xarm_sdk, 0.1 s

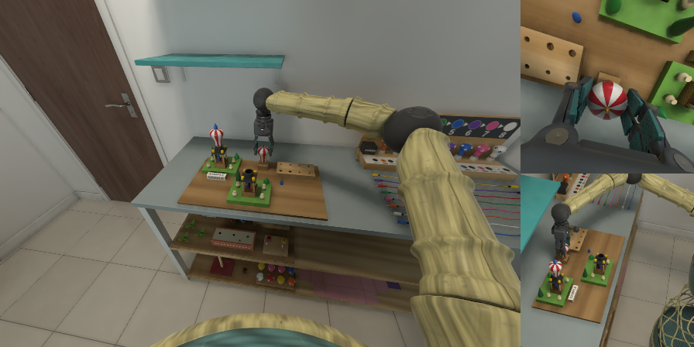R 869 -5 115, -1 0 -100, 13 99 0, 57. Camera 137 1 554, 78 1 -62, 1 -100 0
arm.set_servo_cartesian([868.6, -5.0, 115.0, -179.8, -0.3, 172.7])
arm.set_gripper_position(435)

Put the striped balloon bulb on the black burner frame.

arm.set_servo_cartesian([862.1, -2.7, 151.0, -179.8, -0.2, 172.7])
arm.set_gripper_position(405)
